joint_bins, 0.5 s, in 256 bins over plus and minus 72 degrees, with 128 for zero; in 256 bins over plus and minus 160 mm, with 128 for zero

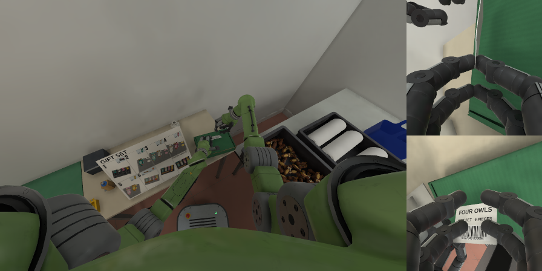R joints 8 6 57 29 63 -111 127, 581 -149 948, 6 45 -89, -11 -88 -46, 13, tips 18 -15 146, 18 14 146, -18 15 146, -18 -15 146. L joints -39 -27 45 66 -21 -36 68, 525 -74 917, 79 -31 -52, -59 -19 -78, 0, tips 18 6 146, 18 -5 146, -18 -5 146, -18 5 147. Torso joints 825. Base. Head -5 58. Camera 99 -6 1658, 53 -5 -85, -9 -100 0

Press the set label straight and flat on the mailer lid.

127 124 130 130 127 129 128 27 128 128 128 128 128 128 128 128 128 128 128 128 127 129 126 128 124 127 134 0 128 128 128 128 129 128 128 128 128 128 128 128 128 128 128 128 128 128
